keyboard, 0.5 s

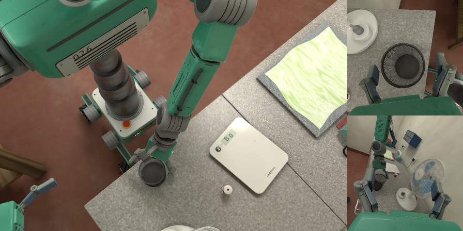R -257 720 14, 96 7 27, 27 -35 -90, 116. L -72 972 128, -31 76 -57, -88 0 48, 116. Camera 1917, 0 95 30, 100 0 0

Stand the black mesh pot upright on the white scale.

L> a2 f6 s2 x40
